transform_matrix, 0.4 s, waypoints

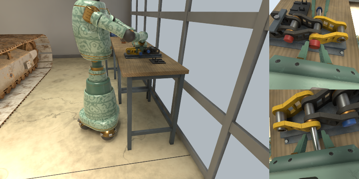R 416 103 917, -13 58 -81, 98 22 0, 44. L 376 277 949, 27 -73 -62, -96 -21 -17, 32. Base. Camera 405 -1518 1281, -2 90 -44, 100 3 2
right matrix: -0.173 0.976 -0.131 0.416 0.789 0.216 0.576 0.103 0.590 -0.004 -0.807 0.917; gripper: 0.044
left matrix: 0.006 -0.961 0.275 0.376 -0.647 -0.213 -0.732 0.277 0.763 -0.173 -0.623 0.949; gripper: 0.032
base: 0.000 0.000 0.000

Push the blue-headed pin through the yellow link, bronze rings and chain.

right matrix: -0.167 0.978 -0.123 0.428 0.786 0.208 0.583 0.045 0.595 0.001 -0.803 0.915
left matrix: 0.006 -0.961 0.275 0.376 -0.647 -0.213 -0.732 0.277 0.763 -0.174 -0.623 0.949; gripper: 0.022
